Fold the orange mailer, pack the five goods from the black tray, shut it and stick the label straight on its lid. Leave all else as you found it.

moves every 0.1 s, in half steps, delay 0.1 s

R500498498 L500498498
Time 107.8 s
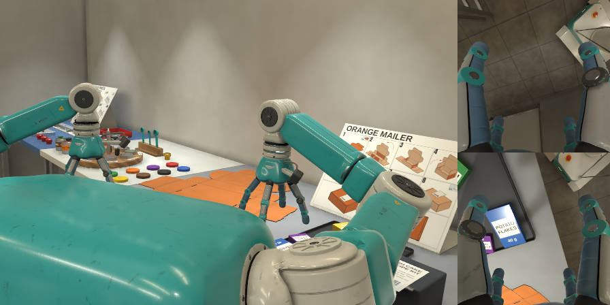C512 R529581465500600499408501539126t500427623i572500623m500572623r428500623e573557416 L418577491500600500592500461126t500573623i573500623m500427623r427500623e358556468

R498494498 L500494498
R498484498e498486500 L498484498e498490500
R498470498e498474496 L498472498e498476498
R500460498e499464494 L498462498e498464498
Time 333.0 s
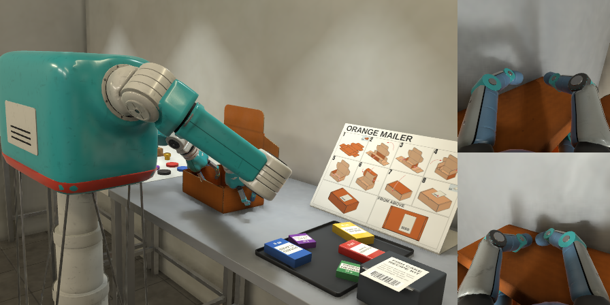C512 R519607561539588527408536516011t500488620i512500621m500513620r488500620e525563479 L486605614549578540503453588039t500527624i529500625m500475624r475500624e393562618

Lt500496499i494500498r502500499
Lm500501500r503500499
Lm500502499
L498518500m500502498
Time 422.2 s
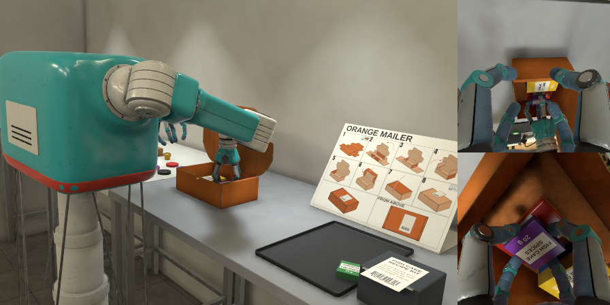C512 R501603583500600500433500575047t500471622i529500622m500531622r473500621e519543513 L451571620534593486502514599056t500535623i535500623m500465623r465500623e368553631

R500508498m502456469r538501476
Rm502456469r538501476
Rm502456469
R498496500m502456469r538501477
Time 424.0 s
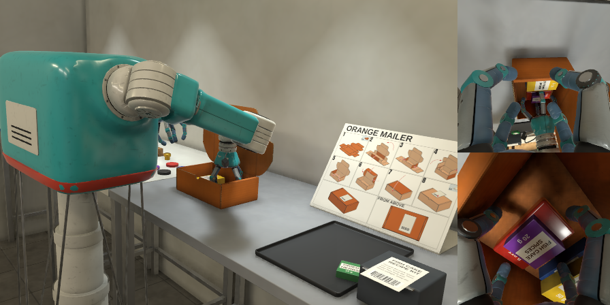C512 R502605583500600500434500575101t500443624i557500623m500557623r443500623e518544513 L451571620534593486502514599056t500535623i535500623m500465623r465500623e368553631

hold
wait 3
R498490496m500501499
R495460492m500502499e512478499
R491426485m500501500
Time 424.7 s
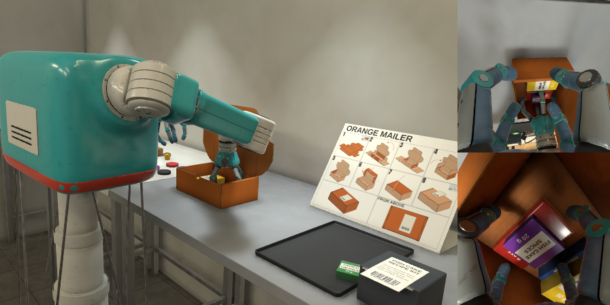C512 R501604583500600500433500575102t500442623i558500623m500558623r443500623e519544513 L451571620534593486502514599056t500535623i535500623m500465623r465500623e368553631

R492418471500498500500
R496430455498496500500t500501500m500499500
R503448440498494500500m500499500
R508460426500492500500
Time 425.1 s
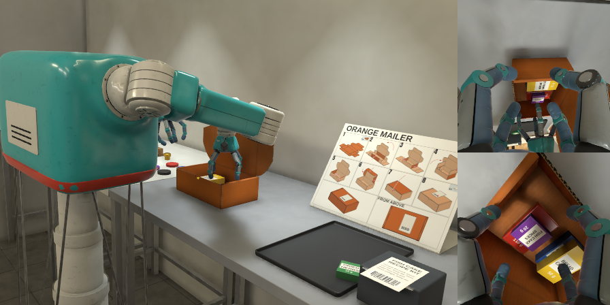C512 R500589577500600500433500574103t500442623i558500623m500559623r443500623e524537509 L451571620534593486502514599056t500535623i535500623m500465623r465500623e368553631

R514474411500490500500
R519482401500490500500
R519488397498490500500
R519488397498490500500
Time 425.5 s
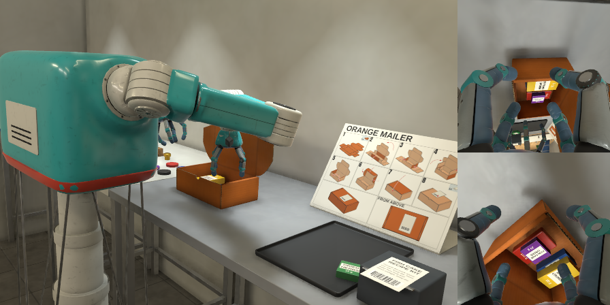C512 R503583559500600500428500569102t500442623i558500623m500558623r443500623e533536493 L451571620534593486502514599056t500535623i535500623m500465623r465500623e368553631

R523488400498490500500
R527490402500490502500
R532492404500490500500
R538496407498490500500
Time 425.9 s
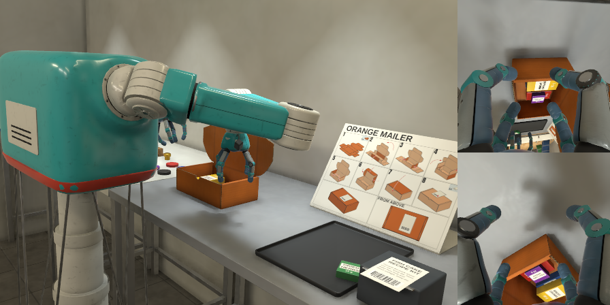C512 R509581538500600500423500563102t500442623i558500623m500558623r443500623e539533472 L451571620534593486502514599056t500535623i535500623m500465623r465500623e368553631

R548498412498492500500
R556500414500492500500
R561502417500492500500
R567502421500494500500
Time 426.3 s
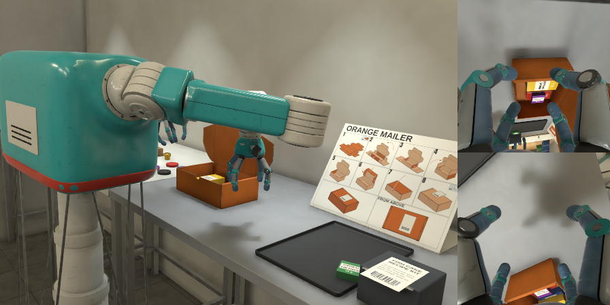C512 R519581518500600500419500558102t500442623i558500623m500558623r443500623e539526449 L451571620534593486502514599056t500535623i535500623m500465623r465500623e368553631

R569502422500494500500
R569504422498494500500
R567504421498494500500
R569504422500494500500
